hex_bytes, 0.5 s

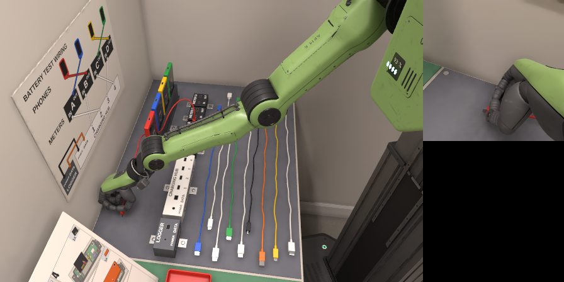R -254 819 511, -6 95 -30, -98 0 20, 0, tips 18 40 103, 19 53 105, 7 43 71, -10 40 63. Base. Camera 824, 0 73 69, 100 0 0

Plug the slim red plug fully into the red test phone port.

8037FF807800800800F017F57A68337F582C8187FD7FF821800801814800800800
